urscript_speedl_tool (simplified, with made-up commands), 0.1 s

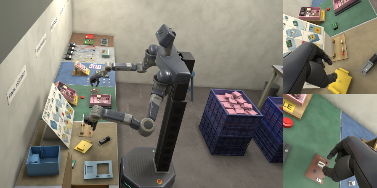R -281 1202 1964, 0 100 0, -99 0 14, 10, tips 15 29 124, 15 65 126, 6 43 74, -10 40 66, -21 39 59. L -183 1093 1261, -1 100 0, 44 0 -90, 11, tips 15 -28 124, 15 -66 125, 7 -43 74, -10 -40 66, -21 -39 60. Base. Camera 1255, 7 53 84, 99 -13 0

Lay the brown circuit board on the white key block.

right: speedl(in_tool([0.002, 0.000, 0.003, 0.00, 0.00, 0.04]), a=5)
right: rq_move(228)
right: set_thumb([0.000, 0.000, 0.000])
right: set_index([0.000, 0.000, 0.000])
right: set_middle([0.000, 0.000, 0.000])
right: set_ring([0.000, 0.000, 0.000])
right: set_little([0.000, 0.000, 0.000])
left: speedl(in_tool([0.000, 0.000, 0.000, 0.00, 0.00, 0.00]), a=5)
left: rq_move(225)
left: set_thumb([0.000, 0.000, 0.000])
left: set_index([0.000, 0.000, 0.000])
left: set_middle([0.000, 0.000, 0.000])
left: set_ring([0.000, 0.000, 0.000])
left: set_little([0.000, 0.000, 0.000])
set_base([0.000, 0.000, 0.00])
